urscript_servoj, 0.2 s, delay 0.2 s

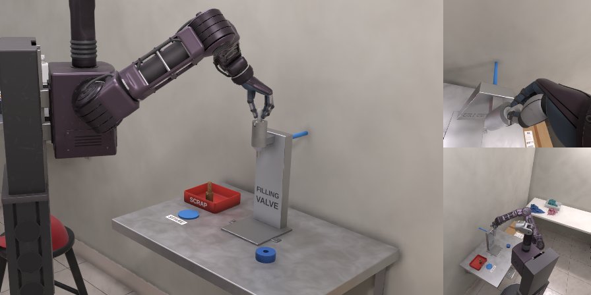R joints 129 14 -121 100 -96 64 -88, 535 7 366, 3 -2 -100, 99 -10 3, 6, tips 13 30 105, 18 50 105, 3 48 105, -11 43 102, -23 45 92. Torso joints 635. Base. Camera -78 -1536 775, 30 91 -29, 95 -30 3
servoj([2.2451, 0.2436, -2.1166, 1.7497, -1.6832, 1.1112, -1.5384])
rq_move(235)
set_thumb([0.013, 0.030, 0.105])
set_index([0.018, 0.050, 0.105])
set_middle([0.003, 0.048, 0.105])
set_ring([-0.011, 0.043, 0.102])
set_little([-0.023, 0.045, 0.092])
set_torso([0.635])
set_base([0.000, 0.000, 0.0000])

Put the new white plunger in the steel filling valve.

servoj([2.2394, 0.2415, -2.1195, 1.7520, -1.6915, 1.1083, -1.5302])
rq_move(255)
set_thumb([0.013, 0.031, 0.104])
set_index([0.018, 0.049, 0.105])
set_middle([0.003, 0.047, 0.105])
set_little([-0.023, 0.046, 0.092])
set_base([0.000, 0.000, -0.0001])
